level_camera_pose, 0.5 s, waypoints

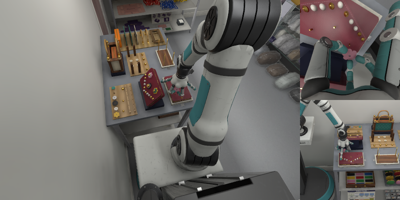R 176 725 491, 0 100 0, -29 0 -96, 30, tips 0 -23 133, 111 -36 131, 14 19 132, -13 19 132, -108 -35 134. Base. Head -12 60. Camera 825, 0 87 50, 100 0 0
R544681373500600500471500404030t500500500i500500500m500500500r500500500l500500500 B500500500 E500500

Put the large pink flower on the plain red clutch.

R544689373500600500471500404029t500501499m499499499r500499499l497499498
